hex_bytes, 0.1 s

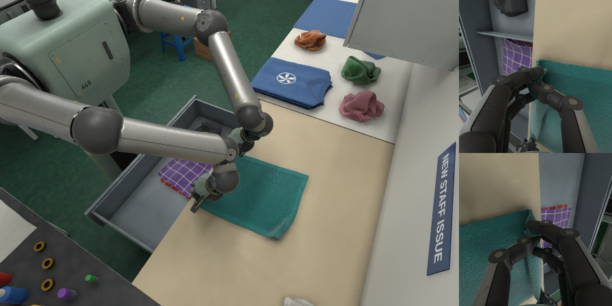R -133 770 387, -41 87 27, -76 -49 42, 0, tips 0 -2 142, 23 -3 142, 0 16 149, -23 -3 142. L -33 765 566, -45 86 23, 75 50 -43, 0, tips 0 2 141, 23 3 142, 0 -16 149, -23 -3 145. Base. Camera 1592, -4 81 59, 100 4 0

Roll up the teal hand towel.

8037E67FC800800800FFF8008008008008008008008008008008008008048197FE7E87FE803FFF800800800800800800800800800800800800800800800
